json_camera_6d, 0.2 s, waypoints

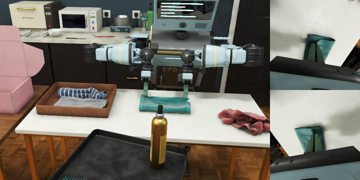R 57 18 1418, -4 99 11, 10 -11 99, 3. L 265 32 1390, -4 99 12, -10 11 -99, 3. Base. Camera 1477, 1 -90 -43
{"right": {"position": [0.057, 0.018, 1.418], "rotation": [-0.994, -0.046, 0.096, 0.101, -0.110, 0.989], "gripper": 0.003}, "left": {"position": [0.265, 0.032, 1.390], "rotation": [0.994, 0.052, -0.095, -0.100, 0.112, -0.989], "gripper": 0.003}, "base": [0.000, 0.000, 0.000]}

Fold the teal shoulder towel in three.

{"right": {"position": [0.057, 0.023, 1.430], "rotation": [-0.994, -0.048, 0.096, 0.101, -0.128, 0.987], "gripper": 0.003}, "left": {"position": [0.266, 0.036, 1.403], "rotation": [0.994, 0.053, -0.095, -0.100, 0.121, -0.988], "gripper": 0.004}, "base": [0.000, 0.000, 0.000]}
